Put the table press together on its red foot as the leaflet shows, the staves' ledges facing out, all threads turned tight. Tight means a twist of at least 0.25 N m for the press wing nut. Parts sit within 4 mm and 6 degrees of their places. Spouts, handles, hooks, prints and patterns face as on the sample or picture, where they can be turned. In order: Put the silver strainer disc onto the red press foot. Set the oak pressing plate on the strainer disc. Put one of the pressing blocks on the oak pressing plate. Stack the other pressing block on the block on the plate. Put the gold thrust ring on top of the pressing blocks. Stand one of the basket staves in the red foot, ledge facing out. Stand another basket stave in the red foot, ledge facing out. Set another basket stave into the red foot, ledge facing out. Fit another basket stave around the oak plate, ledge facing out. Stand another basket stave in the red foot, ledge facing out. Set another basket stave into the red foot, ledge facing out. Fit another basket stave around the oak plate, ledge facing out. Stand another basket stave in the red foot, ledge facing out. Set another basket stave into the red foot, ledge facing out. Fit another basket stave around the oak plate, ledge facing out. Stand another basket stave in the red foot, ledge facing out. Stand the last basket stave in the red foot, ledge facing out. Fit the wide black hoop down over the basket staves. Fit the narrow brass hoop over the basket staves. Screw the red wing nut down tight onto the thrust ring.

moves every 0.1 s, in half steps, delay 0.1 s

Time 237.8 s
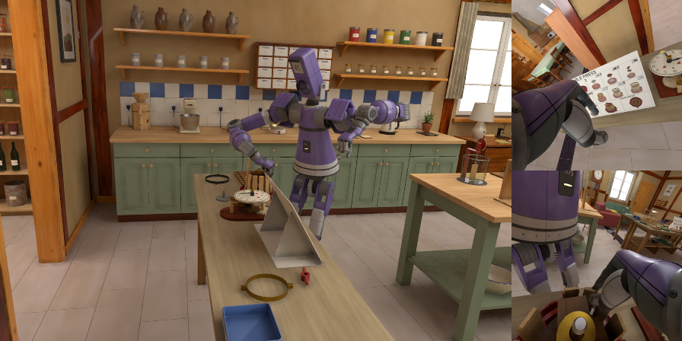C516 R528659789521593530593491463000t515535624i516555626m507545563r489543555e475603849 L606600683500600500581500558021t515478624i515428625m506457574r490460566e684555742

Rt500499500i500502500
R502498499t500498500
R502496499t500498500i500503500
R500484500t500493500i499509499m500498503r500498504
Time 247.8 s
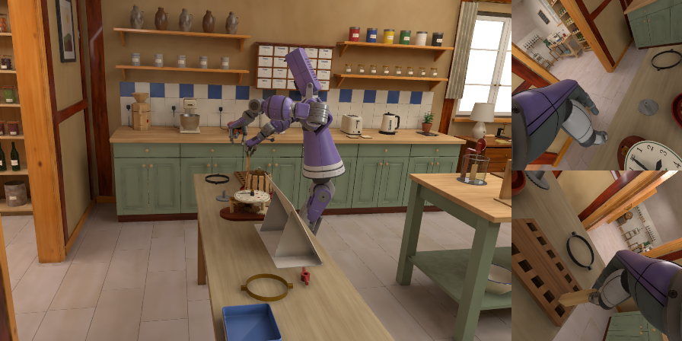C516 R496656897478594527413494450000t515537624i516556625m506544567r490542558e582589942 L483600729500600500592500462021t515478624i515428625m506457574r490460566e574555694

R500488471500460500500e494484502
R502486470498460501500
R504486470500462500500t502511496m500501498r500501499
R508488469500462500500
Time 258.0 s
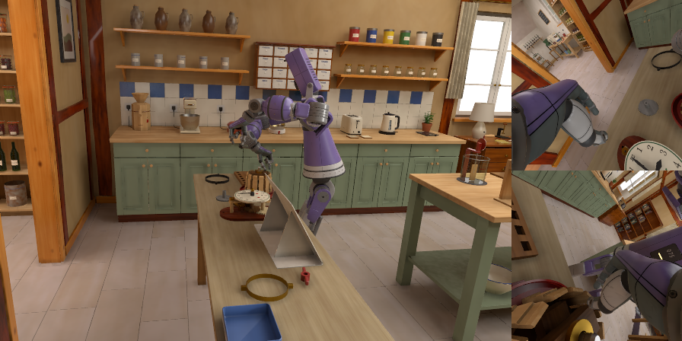C516 R524653809528593477574494567009t515530624i515565626m506543571r490540566e514593868 L483600729500600500592500462020t515477624i515429625m506457574r490460566e574555694

R501496510502524501500m500500502e500492529 L528538475510480499500t500499500i500501500m500500501r500499500
R499496513503532503500m500501502 L540566466512474499500t500495499i500506499m501500500r500500499
R500496515503538503500 L546588464512470499500t499502500i499499500m500500501r500500501
R500496515505540503500 L544598471513470501500
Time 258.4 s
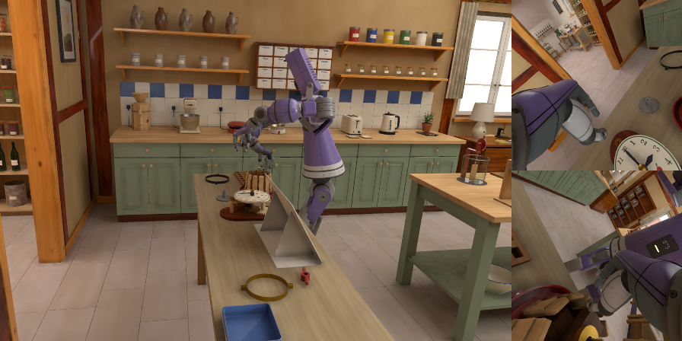C516 R524653811521594474585495552015t515526624i515569626m506543574r490540566e514592873 L489610724500600507597501477013t515473624i516433625m506457574r490459565e582550695

R500496515504538501500 L535604486513470501500r500500501
R501496512504536501500 L528604503513470501500t500501501
R501498512502534501500e508494543 L517592524513476501500e484534488
R501498512502534501500 L506580542513480501500
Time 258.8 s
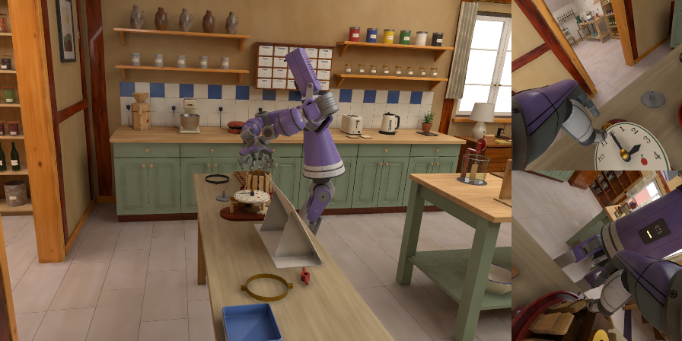C516 R524652814513595473596495526015t515526624i515569626m506543574r490540566e516593883 L496632723498599517600503498015t515475624i515432625m506457574r490460566e583546697

R502498514504534501500 L493570556511482503500
R502496514504536501500 L483566573509484504500
R502498516504538501500 L473556587509488502500
R501500516504540501500 L465546595509490502500
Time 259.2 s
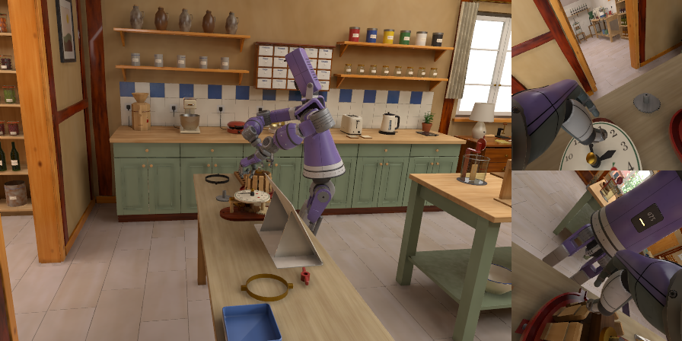C516 R524651816505596473600496501015t515526624i515569626m506543574r490540566e518592892 L494646736494597524599504510015t515475625i515432625m506457574r490460566e579562692

R501500516506538498500e516492541 L461536598507492502500
R501500516506538498500e518490541 L459530599507494502500
R501500516504540499500e520492542 L456524600506496500500
R501500516504540499500 L456520600506498500500
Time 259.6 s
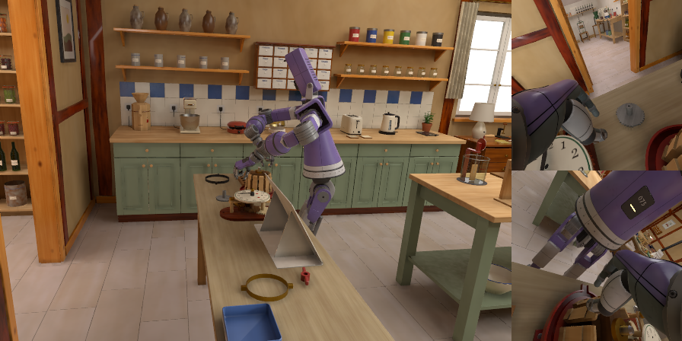C516 R524652820498597477596496473015t515526624i515569626m506543574r490540566e522591901 L486654757492595530599504515015t515475625i515432625m506457574r490460566e562577693

R499502519504540499500 L454518602506500500500
R497502519504538499500 L455514598
R497504519503538497500 L452512603504502499500
R495504520503538497500 L452510601504502501500e418546563
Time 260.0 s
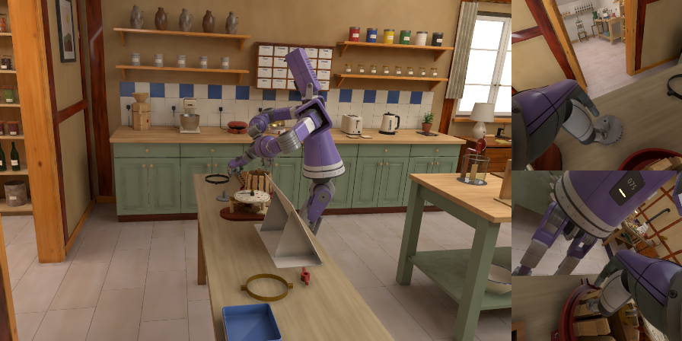C516 R523652824492598482584496446015t515526624i515569626m506543574r490540566e527590909 L477657778492594533599503516015t515475625i515432625m506457574r490460566e544591701

R493504521505538496500 L452512601504504501500e424538569
R491504521505538496500 L451510599504504501500e431536573
R490504522503540497500 L451510599504504499500e437532578
R488508524503540497500 L453514597504504499500e440530581
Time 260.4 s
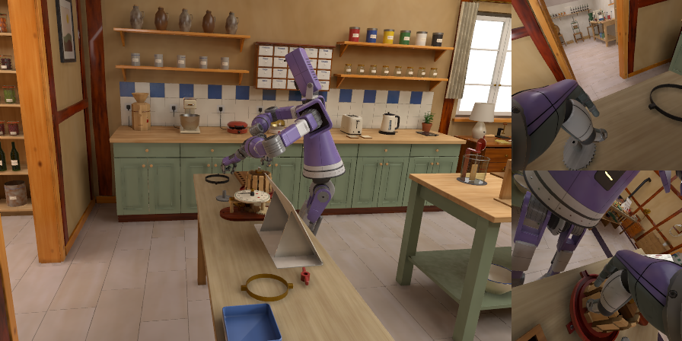C516 R522653829490599488565497424015t515526624i515569626m506543574r490540566e532588916 L466659800493593536599502513015t515475625i515432625m506457574r490460566e527600716

R484508525503538497500 L451512597504504501500e447526584
R482508526503538495500 L449516600504506499500e451524591
R479506527501540496500 L447520600502506499500e456520595
R477508527501540496500 L449528593502506499500e465518597
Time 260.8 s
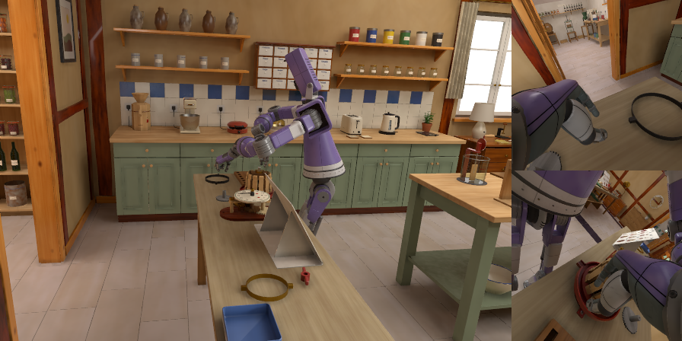C516 R518654834491599492542497409015t515526624i515569626m506543574r490540566e538587922 L456663820496592539600500509015t515475625i515432625m506457574r490460566e516605734

R475510528503540495500 L453540590502506501500e474522599
R473510529503538495500 L459552576502504501500e486524591
R471512529501538496500 L470560556502504499500e497526578
R467510530501538496500 L483552530e504522551
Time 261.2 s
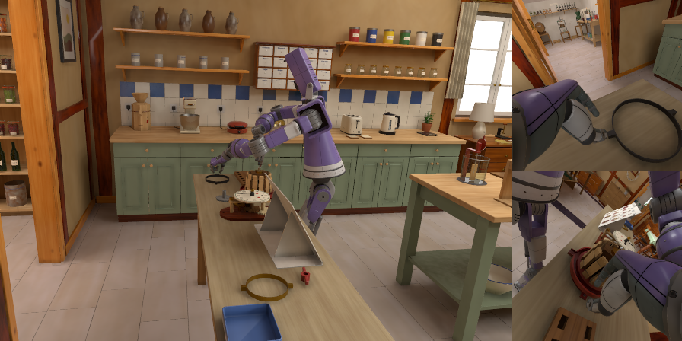C516 R513657840493600496514497401015t515526624i515569626m506543574r490540566e543587927 L447672838498592540600500505015t515475625i515432625m506457574r490460566e510610755

R463510531501538496500 L493538510e505516526
R461512532501538496500 L498522499
R457514533501540496500
R456512535501540496500e508496506
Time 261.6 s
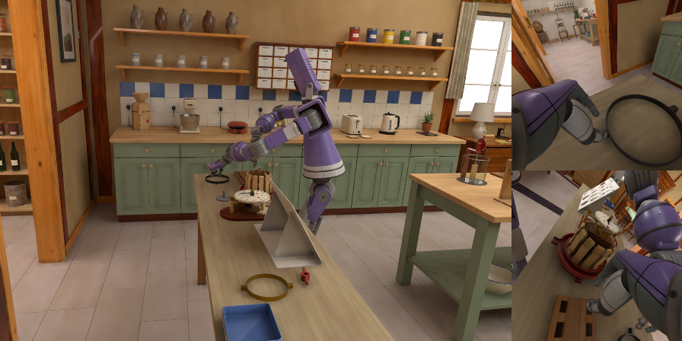C516 R505659847495600498485498401015t515526624i515569626m506543574r490540566e547586929 L445679841499591541600500504015t515475625i515432625m506457574r490460566e510613762

R454514536498538494500e505496505 L500500500
R450514537498540494500
R450514535499538496500
R446514536499538496500
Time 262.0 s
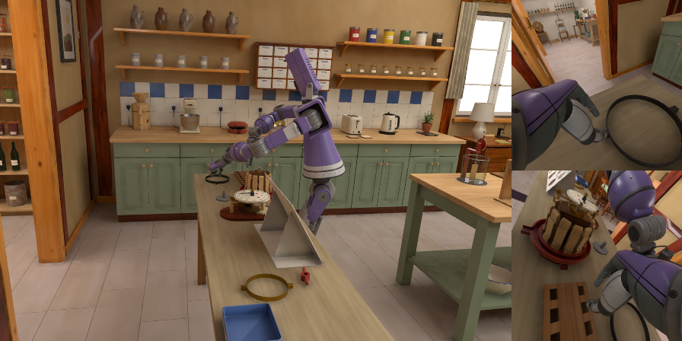C516 R495662855499600499457498410015t515526624i515569626m506543574r490540566e548586930 L445678841498591541600500505015t515475625i515432625m506457574r490460566e510613762

R444514537497538497500
R441516540496540495500
R441516540496540495500
R440516538497538497500
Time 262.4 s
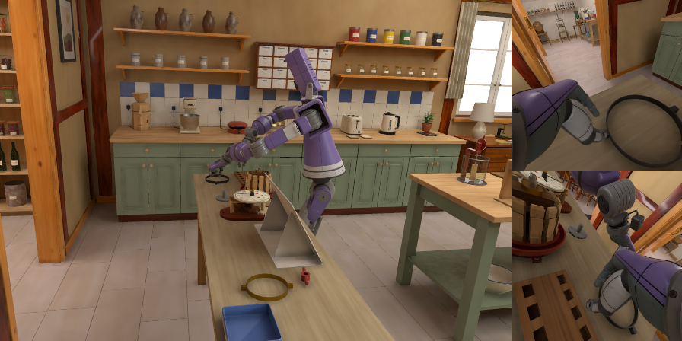C516 R484665862503600496434499425015t515526624i515569626m506543574r490540566e548588930 L445679841498591541600500505015t515475625i515432625m506457574r490460566e510613762

R436516539497540497500e484506486
R434516539497540497500e479506483
R443512533498532499500
R472510518
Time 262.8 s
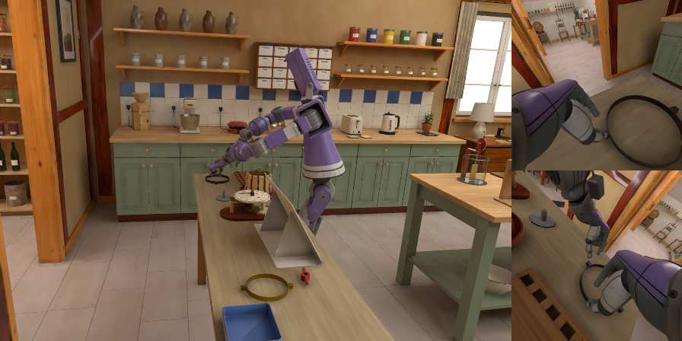C516 R470668870504600492415499447015t515526624i515569626m506543574r490540566e544589927 L445678841498591541600500505015t515475625i515432625m506457574r490460566e510613762

R491502507501504502500
hold
hold
R471508516498516499500
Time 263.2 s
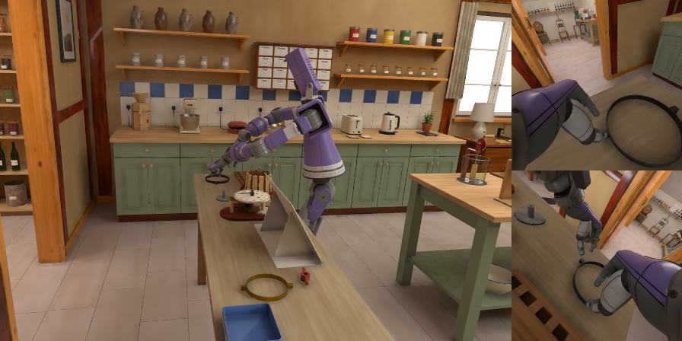C516 R468669872503600492413499450015t515526624i515569626m506543574r490540566e543590926 L445678841498591541600500505015t515475625i515432625m506457574r490460566e510613762

R443516533495532497500
R428520541495540497500
R427520542495540497500
R427522542495538497500
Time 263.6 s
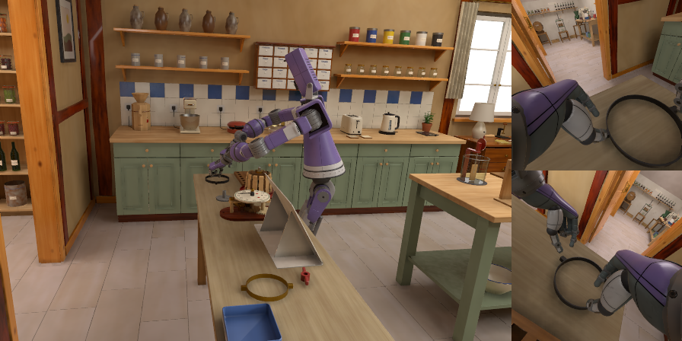C516 R457672878503599488405500470015t515526624i515569626m506543574r490540566e540593922 L445679841498591540600500505015t515475625i515432625m506457574r490460566e510613762

R432526538496536499500e464518454
R446526528498528501500
R462522519498518501500
R480516510498510501500
